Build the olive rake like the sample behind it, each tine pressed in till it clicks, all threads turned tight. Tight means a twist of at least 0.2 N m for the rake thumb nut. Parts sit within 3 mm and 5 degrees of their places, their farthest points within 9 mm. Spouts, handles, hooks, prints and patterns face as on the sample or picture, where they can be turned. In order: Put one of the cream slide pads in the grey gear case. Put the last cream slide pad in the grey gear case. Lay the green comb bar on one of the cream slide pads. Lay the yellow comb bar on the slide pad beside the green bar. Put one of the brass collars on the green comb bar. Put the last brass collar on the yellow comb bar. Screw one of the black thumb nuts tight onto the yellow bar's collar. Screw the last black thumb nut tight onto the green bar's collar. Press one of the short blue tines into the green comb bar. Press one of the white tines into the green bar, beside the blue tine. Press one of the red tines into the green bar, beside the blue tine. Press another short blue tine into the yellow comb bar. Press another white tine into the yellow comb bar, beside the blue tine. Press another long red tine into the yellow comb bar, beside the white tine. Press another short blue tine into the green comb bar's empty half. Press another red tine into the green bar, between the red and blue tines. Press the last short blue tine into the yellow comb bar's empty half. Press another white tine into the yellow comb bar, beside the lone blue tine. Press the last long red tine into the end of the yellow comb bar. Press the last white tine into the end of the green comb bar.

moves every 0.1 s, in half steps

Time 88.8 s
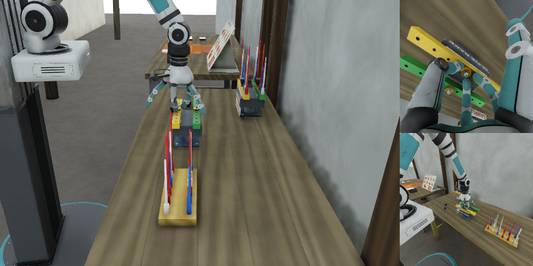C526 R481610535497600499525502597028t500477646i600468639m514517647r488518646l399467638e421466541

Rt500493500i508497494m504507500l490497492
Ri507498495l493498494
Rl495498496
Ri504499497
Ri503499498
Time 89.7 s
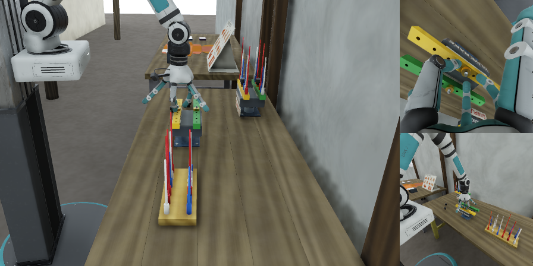C526 R481609535497600499525502597043t500470646i611464631m518524647r483524647l388463630e421466541

R500486498
R498478498i502499498
R497474508
R494474525500498500500
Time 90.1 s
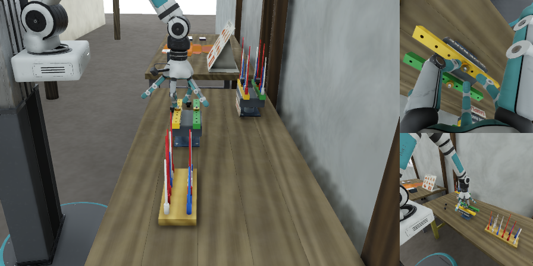C526 R481605537497600499525502597043t500470646i613463629m518524647r483524647l388463630e418464542

R493482547500494500500
R487494574502492500500
R485502590502492500500
R483508596502490500500
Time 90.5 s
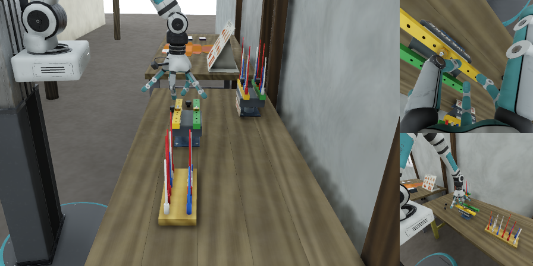C526 R479604551497600499520502598043t500470646i613463629m518524647r483524647l388463630e416463548

R484512598502490498500
R486516598502490498500
R485518596502490500500
R483518594502490500500
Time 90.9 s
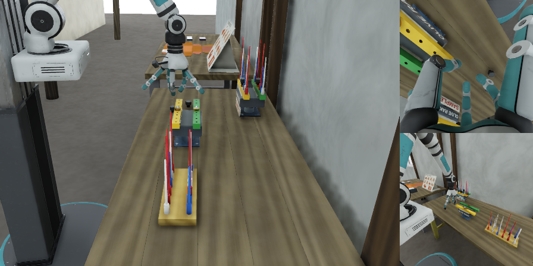C526 R475608576498600499511501599043t500470646i613463629m518524647r483524647l388463630e417464558

R483522594502490498500
R485526594502490498500
R485534590502490500500
R486542586502490500500
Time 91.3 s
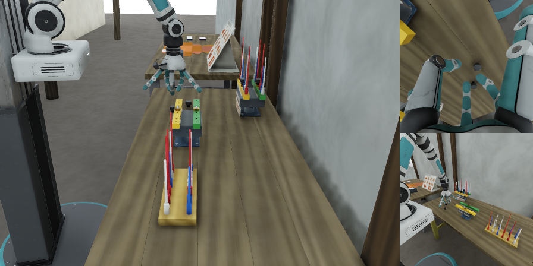C526 R472615596499600499503501600043t500470646i613463629m518524647r483524647l388463630e419469569

R487554576502490498500
R490564557502490498500
R493562535
R495550515504496500500
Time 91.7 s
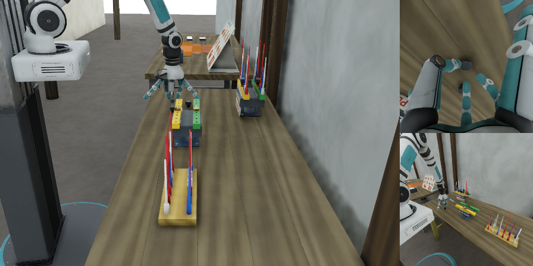C526 R471627607500600499498501600043t500470646i613463629m518524647r483524647l388463630e425478579

R498532502
hold
hold
hold
R498498498
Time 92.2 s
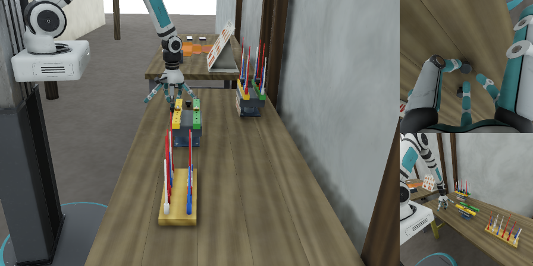C526 R471632608500600500497500600043t500470646i613463629m518524647r483524647l388463630e427480581

R498500498t500501500m499498500r501498500
R500512498t500504500m497496500r503496500
R500524496t500504500m497496500
R502528496t500504500m497496500r503496500
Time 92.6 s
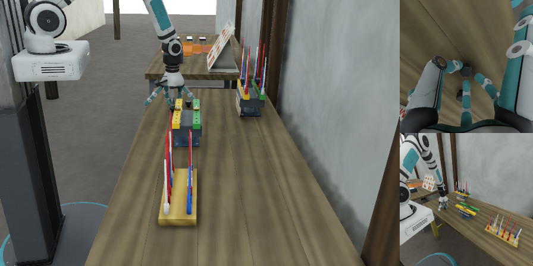C526 R471635608500600500497500600035t500474646i613463629m515521647r485521647l388463630e429483582

R500526496t500504500m497496500r503496500
R500514496t500504500m497496500r503496500
R498504498t500504500m496495500r503496500
Rt500504500m496495500r503495500
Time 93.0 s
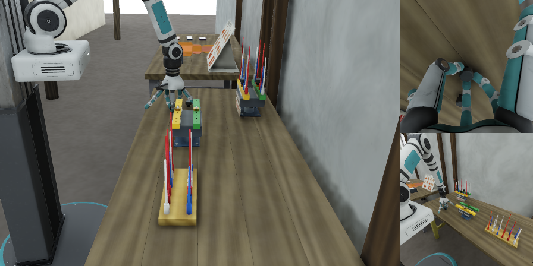C526 R471638608500600500497500600025t500478647i613463629m512516647r488517647l388463630e431485582

Rt500502500m496495499
Rt500502499i499501501m498498498r501498499
Rt500505497i497501503m497496497r503497497l503501502
R500498498t500506497i494502505l505502505
R500494498i494502505l506502505
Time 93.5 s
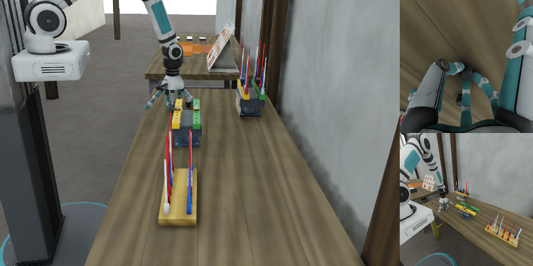C526 R471638608500600500497500600023t500479646i610464631m511515647r488516647l390464632e431485583

R500488498t500505498i494502505l506502505
R498472498i494502505l506502505
R498456496500498500500i494502505l506502504
R499436488500484500500
